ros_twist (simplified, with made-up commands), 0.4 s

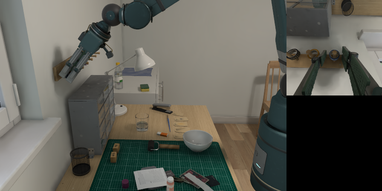R 978 -1 1188, 64 0 -77, 0 100 0, 62. Camera 598 989 1474, 7 -93 -36, -100 -7 -1

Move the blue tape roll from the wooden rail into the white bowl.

twist: {linear: {x: 0.001, y: 0.000, z: 0.000}, angular: {x: 0.00, y: 0.00, z: 0.00}}
gripper: {position: 0.022}
